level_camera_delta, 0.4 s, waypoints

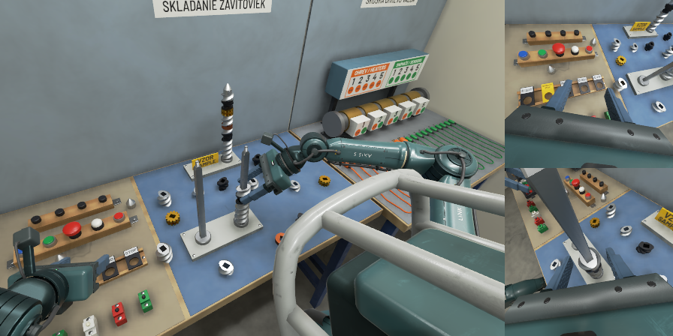R 14 502 505, -76 65 -10, -13 0 99, 62. L -294 506 284, -9 66 75, 99 0 12, 62. Base. Camera 651, 5 64 76, 100 -7 0

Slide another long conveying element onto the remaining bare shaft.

R518496504 L500500500 B500500500
